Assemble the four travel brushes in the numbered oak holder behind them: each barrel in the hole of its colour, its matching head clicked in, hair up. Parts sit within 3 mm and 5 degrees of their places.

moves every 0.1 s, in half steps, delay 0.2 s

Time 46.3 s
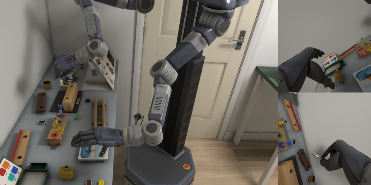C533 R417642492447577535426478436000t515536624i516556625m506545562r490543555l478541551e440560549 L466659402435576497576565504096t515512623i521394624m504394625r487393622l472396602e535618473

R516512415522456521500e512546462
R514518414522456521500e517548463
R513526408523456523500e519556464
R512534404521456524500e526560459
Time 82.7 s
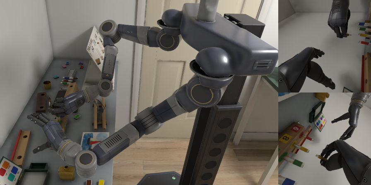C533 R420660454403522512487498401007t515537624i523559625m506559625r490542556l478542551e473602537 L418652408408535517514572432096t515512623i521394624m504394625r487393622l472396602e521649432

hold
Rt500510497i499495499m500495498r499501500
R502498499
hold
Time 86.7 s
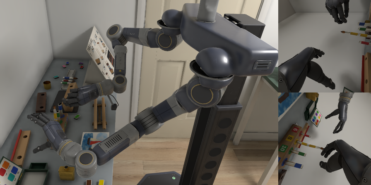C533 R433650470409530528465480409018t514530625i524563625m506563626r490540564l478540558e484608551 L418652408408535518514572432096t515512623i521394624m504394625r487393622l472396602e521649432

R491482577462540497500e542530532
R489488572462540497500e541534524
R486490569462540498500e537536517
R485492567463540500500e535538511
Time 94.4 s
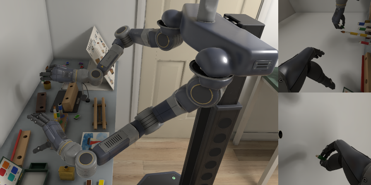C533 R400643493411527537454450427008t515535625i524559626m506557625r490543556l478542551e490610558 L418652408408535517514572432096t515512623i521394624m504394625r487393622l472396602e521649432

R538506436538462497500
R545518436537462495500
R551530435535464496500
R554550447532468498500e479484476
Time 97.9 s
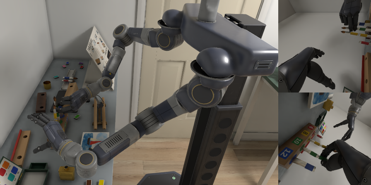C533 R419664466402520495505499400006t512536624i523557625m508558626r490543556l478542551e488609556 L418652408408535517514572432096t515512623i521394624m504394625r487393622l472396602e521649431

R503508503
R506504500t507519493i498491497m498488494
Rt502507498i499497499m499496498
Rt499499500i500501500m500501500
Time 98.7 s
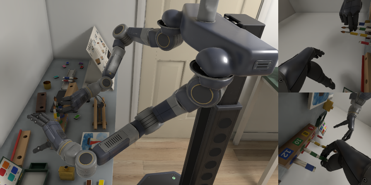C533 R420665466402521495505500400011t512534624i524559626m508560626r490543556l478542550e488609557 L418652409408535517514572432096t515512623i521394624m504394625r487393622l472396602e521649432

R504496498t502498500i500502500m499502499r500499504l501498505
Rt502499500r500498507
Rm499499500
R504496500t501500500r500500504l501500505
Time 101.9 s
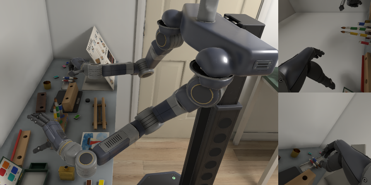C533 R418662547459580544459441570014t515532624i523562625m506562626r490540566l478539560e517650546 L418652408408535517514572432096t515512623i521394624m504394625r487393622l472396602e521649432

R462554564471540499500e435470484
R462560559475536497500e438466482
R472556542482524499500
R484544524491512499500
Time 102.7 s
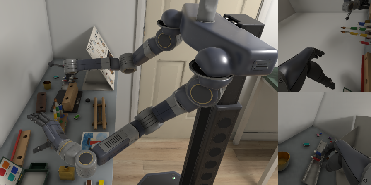C533 R405684567477593528497471596014t515532624i523562625m506562626r490540566l478539560e496641539 L418652409408535517514572432096t515512623i521394624m504394625r487393622l472396602e521649432

R493510503501500502500
R485522506
R487524505
R492522506
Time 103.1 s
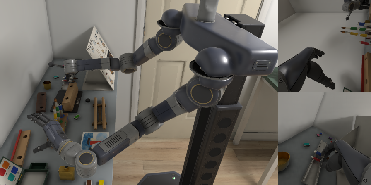C533 R405685568477593528497471596014t515532624i523562625m506562626r490540566l478539560e496641539 L418652409408535517514572432096t515512623i521394624m504394625r487393622l472396602e521649432

R495516504
R500510504
R503504501
hold
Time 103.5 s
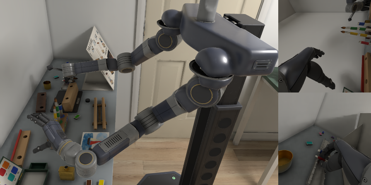C533 R402690569477593528497471596014t515532624i523562625m506562626r490540566l478539560e493640537 L418652409408535517514572432096t515512623i521394624m504394625r487393622l472396602e521649432

Rt500504500i500497500m500496500
Rt500505500i500496500m500495500
Rt500505500i500496500m500495500
Rt500501500i500495500
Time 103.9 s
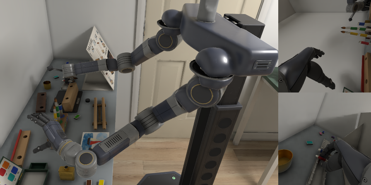C533 R402691569477593528497470595011t515534624i524560625m506559625r490540566l478539560e493640537 L418652408408535517514572432096t515512623i521394624m504394625r487393622l472396602e521649432

Rt500500499i500496500m500500499
Rt500502499i500500499m500498499
Rt500508498i500499499m500497499r500500499l501500499
Rt501512497i499498499m500495499r500500497l501500497
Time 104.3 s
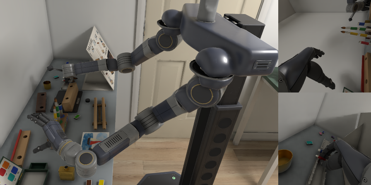C533 R402691570477593528497470595008t515534625i524556626m506557625r490540566l478539560e493640537 L418652409408535517514572432096t515512623i521394624m504394625r487393622l472396602e521649432

Rt501514496i499495499m500494498
Rt501512496r500500497
Ri499494498m499493497r500500497l501500497
Rr500500497
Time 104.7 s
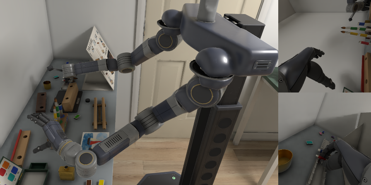C533 R402691569477593528497470595006t515537624i524557625m506557626r490540564l479539558e493640537 L418652408408535517514572432096t515512623i521394624m504394625r487393622l472396602e521649432

Rr500500497
Ri499495498m500494497r500500497l500500498
hold
R503486497r500501497l500500498
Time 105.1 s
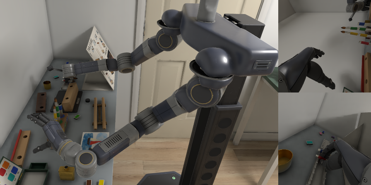C533 R402691569477593528497470595005t515536624i524557625m506556626r490540561l479539555e493640537 L418652409408535517514572432096t515512623i521394624m504394625r487393622l472396602e521649432

R504462490
R509436475504492500500
R518418455512478497500r499501499l500501499e529510523
R527416435518466497500e539516525
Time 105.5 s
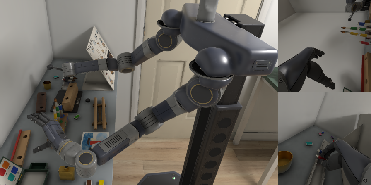C533 R402687569477593528497471596005t515536624i524557625m506556626r491540558l479539553e494640537 L418652409408535517514572432096t515512623i521394624m504394625r487393622l472396602e521649432

R532420421522460495500e541520520
R535432414526456494500r500501499l500501499e539520516
R535446412530452494500e537518515
R533456414532452493500e534514514
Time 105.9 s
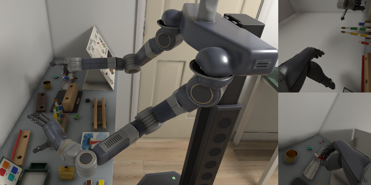C533 R407669556472590533475460588005t515536624i524557625m506556626r490541557l479540552e502644542 L418652409408535517514572432096t515512623i521394624m504394625r487393622l472396602e521649432

R532462417532454493500r500502499l500501500e530508514
R529468420533454495500e525502513
R528474423533456495500e520498517
R529478425534456494500e515494520
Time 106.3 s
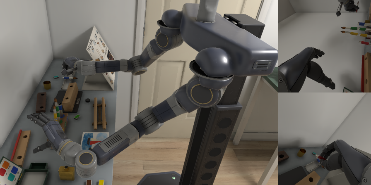C533 R413659537463583542445444562005t515537624i524557625m506556626r490542556l478541551e510647546 L418652409408535517514572432096t515512623i521394624m504394625r487393622l472396602e521649432

R529478425536456493500e509490522
R528480427535458496500e503484523
R526484428535460496500e495478524
R527488426537460495500e488474522
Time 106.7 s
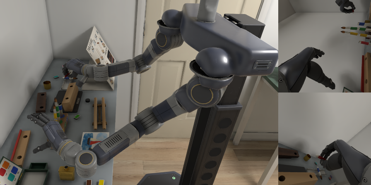C533 R419653521451573548427435523005t515537624i524557625m506556626r490543556l478542551e514646550 L418652408408535517514572432096t515512623i521394624m504394625r487393622l472396602e521649432

R525488426538460497500e481470521
R525490426539460499500
R525490426540460498500
R525492425540460498500
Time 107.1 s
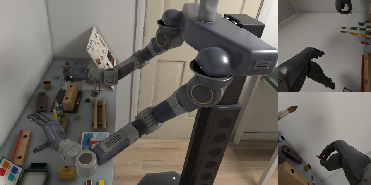C533 R424650505437560550425437481005t515537624i524557625m506556626r490543556l478542551e512640555 L418652409408535517514572432096t515512623i521394624m504394625r487393622l472396602e521649432

R524494423539460499500
R524498418539460501500e452462494
R523500416540462503500e444462486
R519502412540462503500e442466476
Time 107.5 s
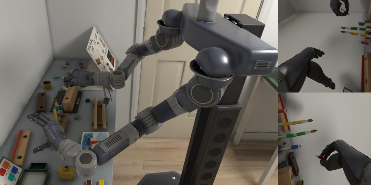C533 R428648488423546545436450441005t515537624i524557625m506556626r490543556l478542551e505633557 L418652409408535517514572432096t515512623i521394624m504394625r487393622l472396602e521649432

R517506406540462503500e440468466
R512516400538462503500e439470454
R503526394538462503500e438472441
R486540404534466503500e446474438
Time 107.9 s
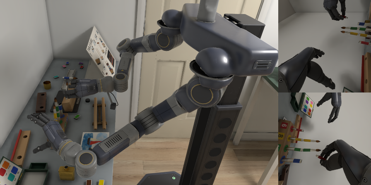C533 R432648468411532532459473413005t515537624i524557625m506556626r490543556l478542551e492626551 L418652408408535517514572432096t515512623i521394624m504394625r487393622l472396602e521649432

R466552423528472504500
R458554451519480503500
R458546478
R471530497
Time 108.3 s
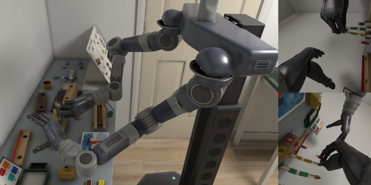C533 R428656446404523516483497402005t515537624i524557625m506556626r490543556l478542551e480620538 L418652408408535517514572432096t515512623i521394624m504394625r487393622l472396602e521649432

R488512503
hold
hold
hold
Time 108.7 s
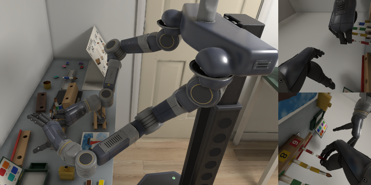C533 R421663443403522513487500401005t515537624i524557625m506556626r490543556l478542551e479622535 L418652408408535517514572432096t515512623i521394624m504394625r487393622l472396602e521649432

R502506499502500499500
R502514499
R504516498502500499500
R504514498
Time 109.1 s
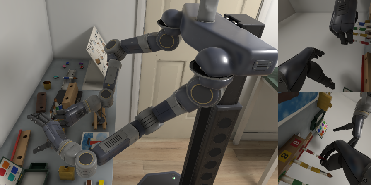C533 R421665443403522513487501401005t515537624i524557625m506556626r490543556l478542551e479622535 L418652408408535517514572432096t515512623i521394624m504394625r487393622l472396602e521649432

R502508499
hold
R502504499
hold
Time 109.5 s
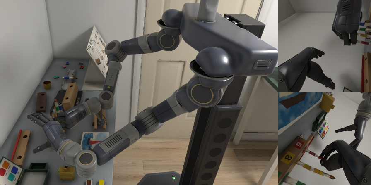C533 R421667443403522513487501401005t514537624i524557625m506557626r490543556l478542551e480623534 L418652408408535517514572432096t515512623i521394624m504394625r487393622l472396602e521649432

R503504501t503513496i499494498m499492496r500500501
R501506502t505521492i498490496m499488494
R500508504t505524491i498489496m499486493
R500508504t506524490e497496499
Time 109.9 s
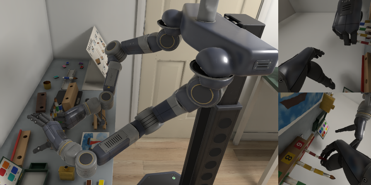C533 R421667443403522513487501401005t513537624i523556625m506557625r490543556l478542551e480624534 L418652408408535517514572432096t515512623i521394624m504394625r487393622l472396602e521649432

R500510504t506524490r499500499
R498512505i498489495
R497514508
hold
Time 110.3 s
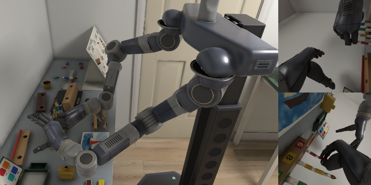C533 R421668444403522513487501401004t513537624i523556625m506556625r490543556l478542551e480623534 L418652408408535517514572432096t515512623i521394624m504394625r487393622l472396602e521649432

hold
hold
R501506502
R502502499t505518494i498491497m499490495
R502502499502500499500t502506498i499497499m500496498
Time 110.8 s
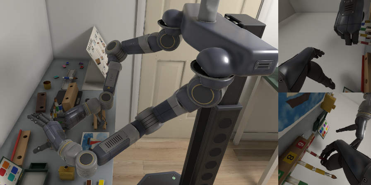C533 R421668444403522513487501401004t513538624i524556625m506556625r489543556l478542551e480623535 L418652408408535517514572432096t515512623i521394624m504394625r487393622l472396602e521649431

Rt500499500i500501500m500501500
Rt500498500i500502500m500502500
Rt500497500i500503500m500503500
Rt500497500i500504500m500504500
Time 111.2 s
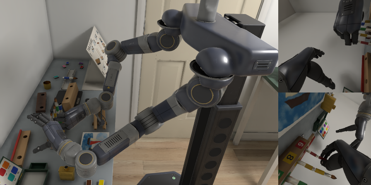C533 R421668444403522513487501401007t513536624i523557625m506557626r489543556l478542551e480623534 L418652408408535517514572432096t515512623i521394624m504394625r487393622l472396602e521649432

hold
Rt501498500m500503500r500498502l500499502
R506496500r500499504l500499503
R520482502r500498507l501498505
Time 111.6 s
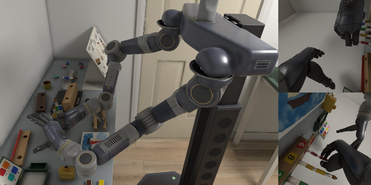C533 R421668444403522513487502401013t513533624i523561625m506561626r489543556l478542551e480623534 L418652408408535517514572432096t515512623i521394624m504394625r487393622l472396602e521649432

R535464507497502499500t501499500l501499503
R547448528492510497500i500501500r500500504
R550440553485520495500t501498500i500502500m500502499r500500502l500500502e522500541
R538446580478530494500r500500502e534508551
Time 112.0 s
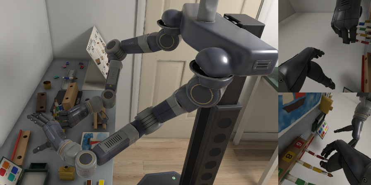C533 R426663445404523514485500401016t514532624i523562625m506563626r490541562l478540556e481622538 L418652408408535517514572432096t515512623i521394624m504394625r487393622l472396602e521649432

R521456597472536495500m500501500e546514559
R508466603467540494500r500500502l501500502e555522553
R499476600465544495500e555528544
R492484594464544496500r500499501
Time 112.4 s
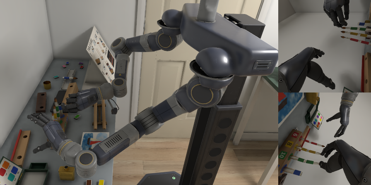C533 R433653461409531528467486407019t515530624i523563625m506564625r490541564l478540558e488624548 L418652408408535518514572432096t515512623i521394624m504394625r487393622l472396602e521649432

R489488587464542498500l500499501
R487492583465542499500
R486496580465542499500e542530506
R485498578464542502500e537530500
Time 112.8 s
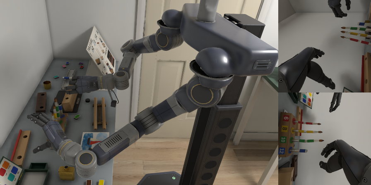C533 R432650483422544545439465429019t515530624i523563625m506564625r490540566l479540559e500630556 L418652408408535517514572432096t515512623i521394624m504394625r487393622l472396602e521649432

R484500576464542502500l501500500e534532494
R483500574465542504500e530532489
R483502574466542506500e526530485
R482504575466544508500e520530481
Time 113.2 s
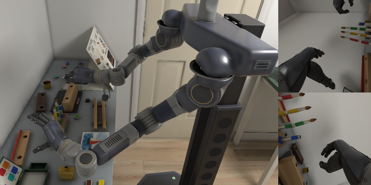C533 R429650503440559554421448469019t515530624i523563625m506564625r490540566l478539560e511638557 L418652408408535517514572432096t515512623i521394624m504394625r487393622l472396602e521649432

R481506573467542509500e515528479
R480508571469542509500e508524477
R479510574470544511500e501520476
R479512574470544512500e497516477
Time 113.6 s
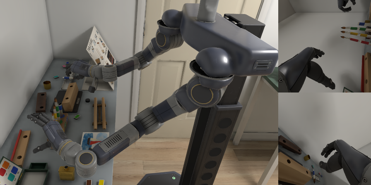C533 R425652520454571554421440511019t515530624i523563625m506564625r490540566l479539560e515645552 L418652408408535517514572432096t515512623i521394624m504394625r487393622l472396602e521649432

R479516574470544512500e491512478
R476518577471544514500e483506481
R475522580474544515500e478500483
R473526581474546515500e471496484
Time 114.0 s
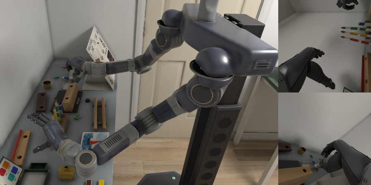C533 R421655535464578551434440545019t515530624i523563625m506564625r490540566l479539560e515647549 L418652409408535517514572432096t515512623i521394624m504394625r487393622l472396602e521649432

R471534581474546515500e465490484
R467544587478546516500e460486487
R465552588480544515500e454482484
R467562577484538513500e454478483
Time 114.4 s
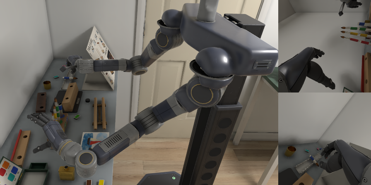C533 R415663553472585545462447576019t515530624i523563625m506564625r490540566l479539560e509646545 L418652409408535517514572432096t515512623i521394624m504394625r487393622l472396602e521649432

R470566563488530512500
R477558542492520508500
R486542523497510503500
R495522509
